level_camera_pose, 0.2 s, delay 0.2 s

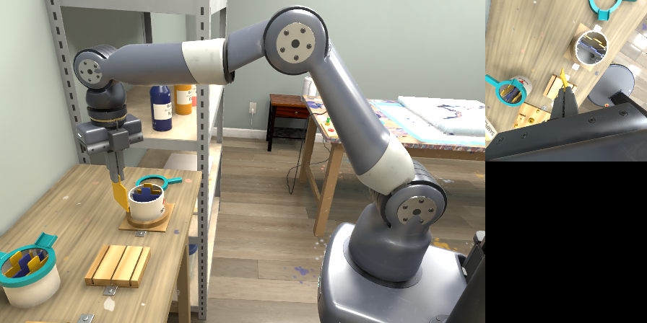R -244 350 561, -1 100 0, 72 0 70, 1. Camera 536, 3 47 88, 100 -6 0
R439587390499600500572500570001

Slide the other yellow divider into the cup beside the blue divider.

R444588405500600500520501598000
